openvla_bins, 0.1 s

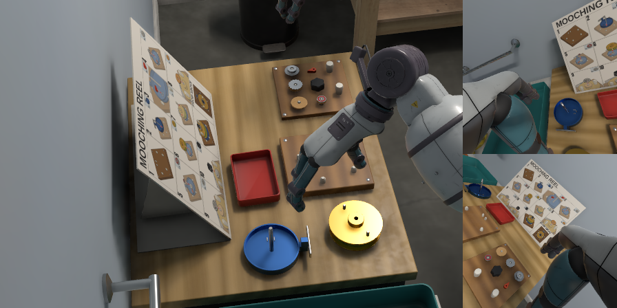R 189 -340 1741, 3 65 76, -87 39 -30, 119, tips 21 -14 152, 30 130 154, 6 130 155. L 173 45 1387, 7 64 77, 85 -44 29, 119, tips 21 14 152, 30 -130 154, 6 -130 154. Camera 1311, -6 -64 -76

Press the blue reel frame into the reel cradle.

128 134 132 126 111 110 255 128 128 128 128 128 128 128 128 128 119 135 135 127 112 107 255 128 128 128 128 128 128 128 128 128
